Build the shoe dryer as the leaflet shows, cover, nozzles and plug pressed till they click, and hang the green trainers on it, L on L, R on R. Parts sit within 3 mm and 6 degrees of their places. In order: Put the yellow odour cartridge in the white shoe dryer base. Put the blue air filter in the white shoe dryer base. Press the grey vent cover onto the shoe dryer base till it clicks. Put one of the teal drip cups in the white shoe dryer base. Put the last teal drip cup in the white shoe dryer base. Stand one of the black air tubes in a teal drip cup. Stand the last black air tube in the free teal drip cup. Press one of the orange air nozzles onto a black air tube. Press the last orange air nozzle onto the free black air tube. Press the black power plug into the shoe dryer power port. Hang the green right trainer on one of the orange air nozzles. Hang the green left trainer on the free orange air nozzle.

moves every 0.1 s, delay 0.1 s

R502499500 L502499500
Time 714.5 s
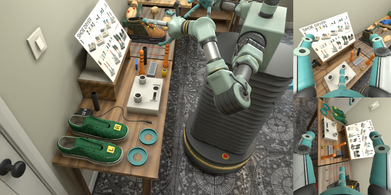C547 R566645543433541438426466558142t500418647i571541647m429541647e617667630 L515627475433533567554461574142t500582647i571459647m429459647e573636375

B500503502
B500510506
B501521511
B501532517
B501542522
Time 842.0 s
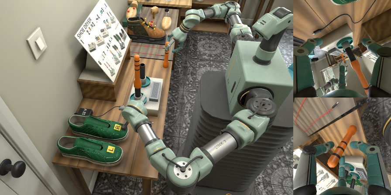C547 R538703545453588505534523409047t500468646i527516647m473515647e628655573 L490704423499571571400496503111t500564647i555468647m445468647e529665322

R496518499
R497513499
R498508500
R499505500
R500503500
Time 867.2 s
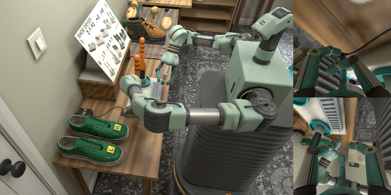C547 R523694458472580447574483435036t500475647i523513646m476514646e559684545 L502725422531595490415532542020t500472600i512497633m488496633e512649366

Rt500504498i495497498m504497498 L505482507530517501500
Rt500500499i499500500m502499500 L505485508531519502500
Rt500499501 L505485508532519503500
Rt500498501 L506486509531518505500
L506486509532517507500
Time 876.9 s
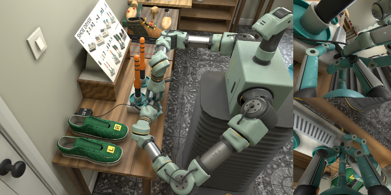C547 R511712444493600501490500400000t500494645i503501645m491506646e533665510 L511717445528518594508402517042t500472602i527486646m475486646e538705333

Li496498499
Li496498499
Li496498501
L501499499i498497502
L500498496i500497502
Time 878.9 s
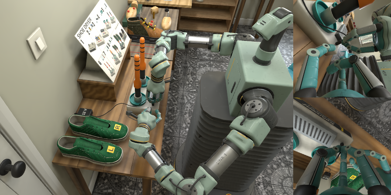C547 R511713443493600501490500400000t500491647i503500644m497507644e533665510 L508713428524526594495404528040t500472602i525486647m476486647e541696321

R501500501t500507494i493498494m505493494 L505495494489492489500
R501499501t500495499i507506501m493501501 L507493489483486482500
R501498501t500491500i512509502m488503502 L509491487480482477500e501462478
L509491486480479476500
R502499501m492501502 L509490486481477476500
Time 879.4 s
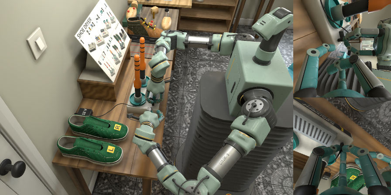C547 R511713443493600501490500400011t500485646i511505645m489509645e533665510 L509711425516539591472414542040t500472602i525486647m476486647e542689316

R502502501 L509491486482475477500
R502506501 L510491486483474478500
R501507501 L509491486484472479500
R501506501 L509491487486472480500
R501504501 L508492489489474483500
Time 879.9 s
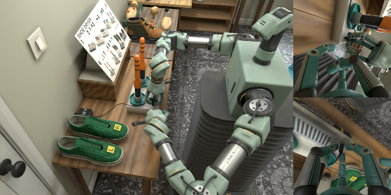C547 R511715443493600501490500400020t500482647i516509646m484509646e533666510 L512709418500559581433440544040t500472602i525486647m476486647e543674308

R501503501 L506494492492480487500
R501503501 L505496495494487492500
L503497498497493496500
hold
hold
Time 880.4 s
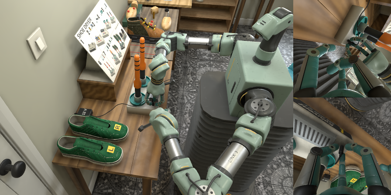C547 R511717444493600501490500400020t500482647i516509646m484509646e533668510 L514707415492567574417455532040t500472602i525486647m476486647e544668306

L501499501
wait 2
Rt500505500i496498500m504498500 Lt500523520i502499486m498499486
Lt500549533i509494494m491495494
Rt500505500i496498500m504497500 Lt500564538i517490503m483490503
Rt500505500i496498500m499500500 Lt500559525i523487509m478487508
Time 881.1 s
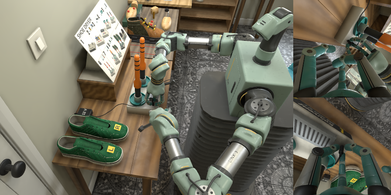C547 R511717444493600501490500400015t500485647i513507646m486509647e533668510 L514708415491567574417455531028t500493622i526486638m475485638e544668306

Rt500501500i498499500m501499500 Lt500544512i523487505m476486505
Rt500508496i491495495m511493494 Lt500536502i523486501m476486501
Rt500512492i485491489m520488488 Lt500526500i518489500m481489500
Rt500512493i486492491m518489489 Lt500516499
R501499500t500513492i485492490m519488487
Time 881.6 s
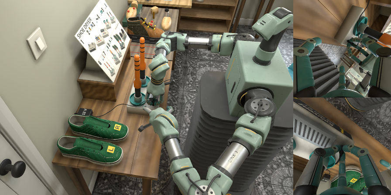C547 R511717444493600501490500400007t500489646i508504645m488508646e533668510 L514708415491567574417455531122t500568647i560465647m440465647e544668306

R501501500t500515492i483492489m521487486 Lt500503500
R502503500t500515491i483492488m522487485 Lt500501500
R502506501
R502508501501500500500t500517490i480490486m524485482 Lt500499500
R501510501t500519488i478489484m527483479
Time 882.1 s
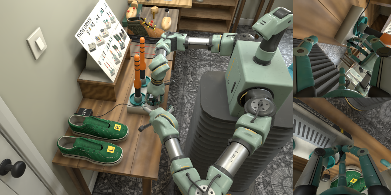C547 R511717443493600501490500400006t500489645i508504644m488508646e534668510 L514707415491567574417455531133t500575647i564463647m435463647e544668306

R501510501t500521487i476488481m529481476
hold
R501507501
Ri476489482
R501504501
R501502501
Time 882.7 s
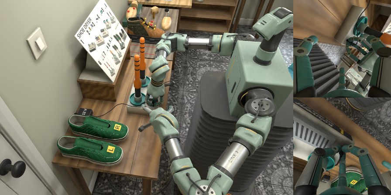C547 R511719443493600502490501400005t500490645i507503644m489508646e534669509 L514708415491567574417455531133t500575647i564463647m435463647e544668306

R501499501
R501498501
hold
R501498501
Rt500519489i478492485m526482479
Rt500514492i483495490m521484485
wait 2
Rm521484484
hold
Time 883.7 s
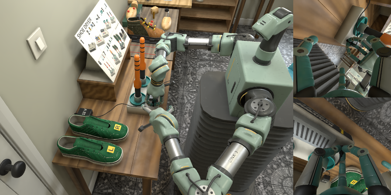C547 R511718443493600502490501400006t500489645i508504644m488508646e533669509 L514708415491567574417455531133t500575647i564463647m435463647e544668306

hold
R501498502
hold
hold
Rt500516491i481495489m523483482
Rt500518489i478493486m525481479
Rt500520487i476491483m528480476
R501498501t500521487i475491482m529479475
R501497501
hold
Rt500518489i477493485m526480478
Rt500519488i476492484m528480476
Rt500521487i475491482m529479474
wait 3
